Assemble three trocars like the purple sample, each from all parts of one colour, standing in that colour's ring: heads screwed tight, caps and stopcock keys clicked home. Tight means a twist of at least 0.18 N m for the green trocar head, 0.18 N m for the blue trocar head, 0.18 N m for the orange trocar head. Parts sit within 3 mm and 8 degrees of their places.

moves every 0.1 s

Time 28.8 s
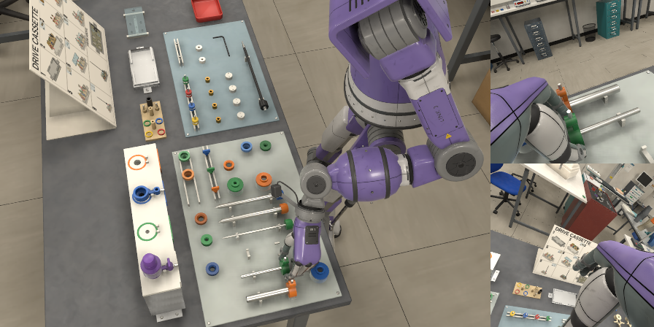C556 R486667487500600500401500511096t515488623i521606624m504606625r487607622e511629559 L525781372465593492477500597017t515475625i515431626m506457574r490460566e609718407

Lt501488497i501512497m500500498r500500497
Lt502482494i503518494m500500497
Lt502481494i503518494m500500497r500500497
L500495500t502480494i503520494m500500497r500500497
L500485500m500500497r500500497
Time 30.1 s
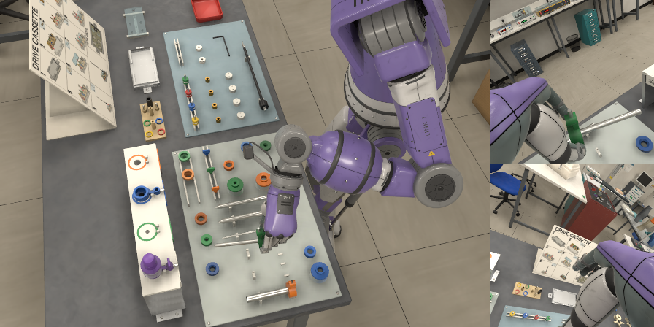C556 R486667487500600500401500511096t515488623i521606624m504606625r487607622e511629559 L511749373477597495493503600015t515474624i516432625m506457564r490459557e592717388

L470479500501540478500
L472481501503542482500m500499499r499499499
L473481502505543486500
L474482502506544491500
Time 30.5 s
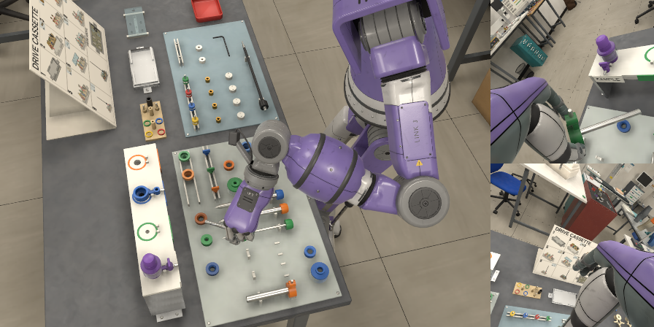C556 R486667487500600500401500511096t515488623i521606624m504606625r487607622e511629559 L499740373508600502555494583016t515474624i516432625m506455562r489457556e580707372

L475483501506545496500
L476483501505546501500
L477483502504545507500
L479484502503544511500
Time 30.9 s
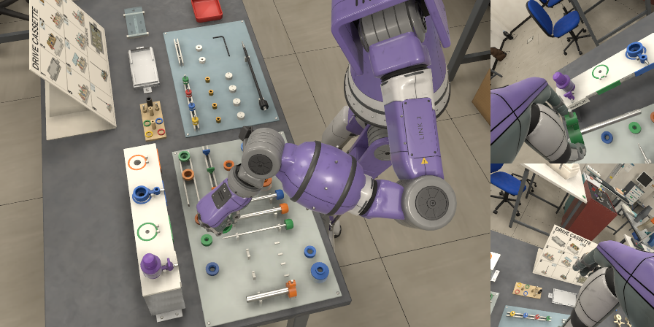C556 R486667487500600500401500511096t515488623i521606624m504606625r487607622e511629559 L489733374511599502594489533016t515474624i516432625m506455562r489457556e579698365

L480485502500544515500
L480487502496541518500
L480489502492540521500
L481492503489539523500
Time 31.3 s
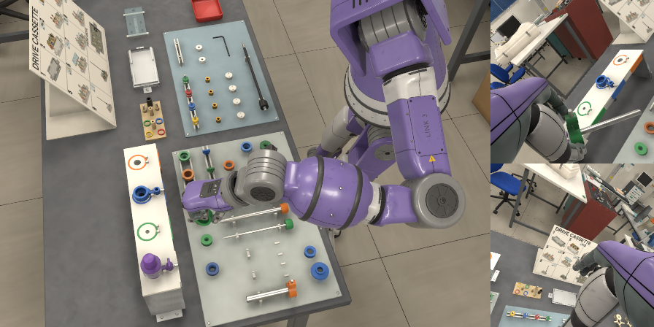C556 R486667487500600500401500511096t515488623i521606624m504606625r487607622e511629559 L480728375488599496596511474016t515474624i516432625m506455562r489457556e581695364

L481494503486536525500
L481496504482533526500
L481497505478531527500
L480499505475528527500
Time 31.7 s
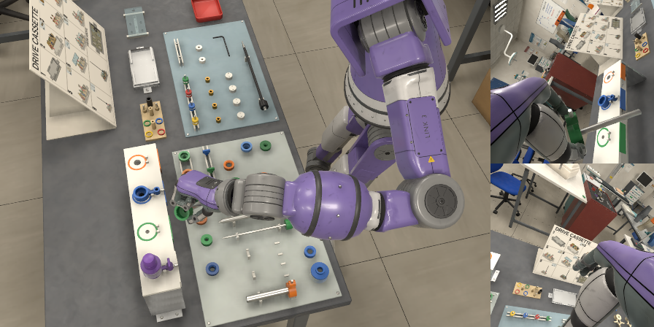C556 R486667487500600500401500511096t515488623i521606624m504606625r487607622e511629559 L472725376455589489569527433016t515474624i516432625m506455562r489457556e581698366

L480501505473524528500
L478503506470521529500
L476504507472517527500
L471504508475512523500
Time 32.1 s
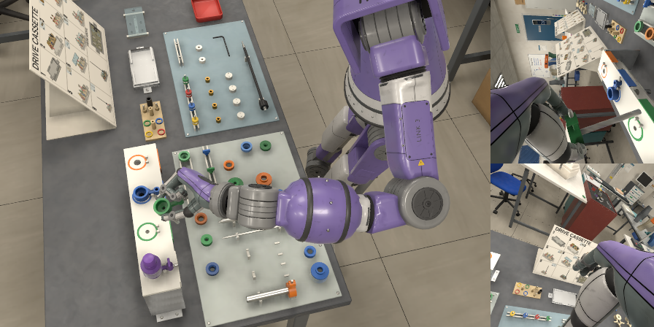C556 R486667487500600500401500511096t515488623i521606624m504606625r487607622e511629559 L460725378418553480531512406016t515474624i516432625m506455562r489457556e578706371

L472504507482507516500
L476504506491503508500
L484503504
hold
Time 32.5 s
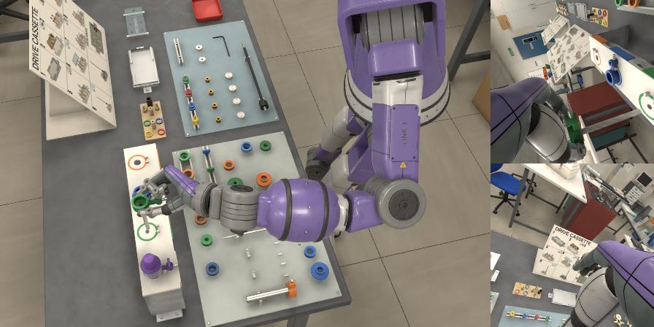C556 R486667487500600500401500511096t515488623i521606624m504606625r487607622e511629559 L450725381410537478524500403016t515474624i516432625m506455562r489457556e570711374

L499500500
hold
L500500500
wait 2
L500504501
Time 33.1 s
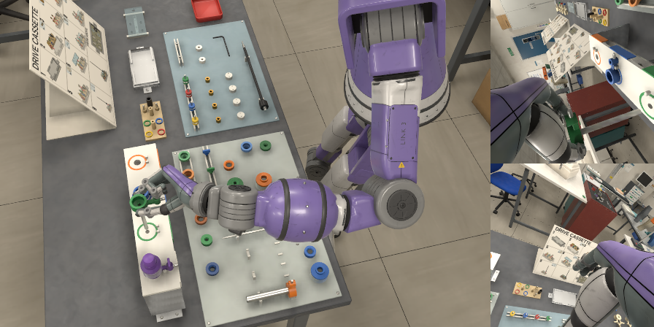C556 R486667487500600500401500511096t515488623i521606624m504606625r487607622e511629559 L450726381410537478524500403016t515474624i516432625m506455562r489457556e570711374

L500509501
L499511501
L499510501
L499506501
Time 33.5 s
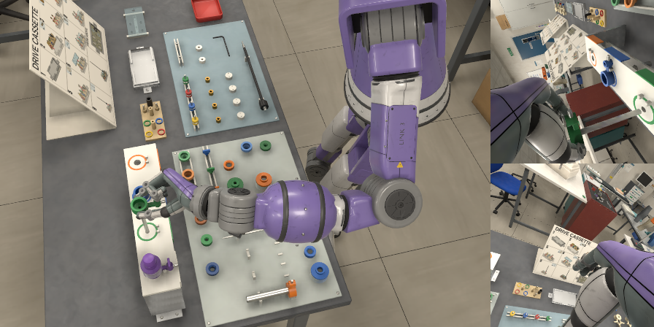C556 R486667487500600500401500511096t515488623i521606624m504606625r487607622e511629559 L449729381410537478524500403016t515474624i516432625m506455562r489457556e570713376

hold
hold
hold
Lt503480494
hold
